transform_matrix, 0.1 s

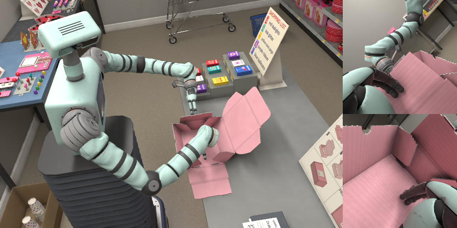R 474 -49 814, 1 2 -100, 4 100 2, 81, tips 13 -10 103, 18 89 104, 3 90 106. L 459 105 906, -1 -35 -94, 1 94 -35, 53, tips 13 -6 104, 18 -72 105, 4 -72 105. Base. Camera 349 -1020 1832, 1 78 -63, 99 -11 -12
right matrix: -0.999 0.038 0.007 0.474 0.038 0.999 0.020 -0.049 -0.006 0.020 -1.000 0.814; gripper: 0.081; thumb: 0.013 -0.010 0.103; index: 0.018 0.089 0.104; middle: 0.003 0.090 0.106
left matrix: -1.000 0.005 -0.006 0.459 0.007 0.937 -0.348 0.105 0.004 -0.348 -0.937 0.906; gripper: 0.053; thumb: 0.013 -0.006 0.104; index: 0.018 -0.072 0.105; middle: 0.004 -0.072 0.105
base: 0.000 0.000 0.000

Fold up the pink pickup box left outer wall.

right matrix: -0.999 0.036 -0.004 0.473 0.036 0.999 -0.010 -0.050 0.003 -0.011 -1.000 0.806; middle: 0.004 0.090 0.106
left matrix: -1.000 0.006 -0.003 0.460 0.007 0.942 -0.336 0.115 0.001 -0.336 -0.942 0.906; gripper: 0.065; thumb: 0.013 0.001 0.105; index: 0.017 -0.082 0.105; middle: 0.003 -0.082 0.105
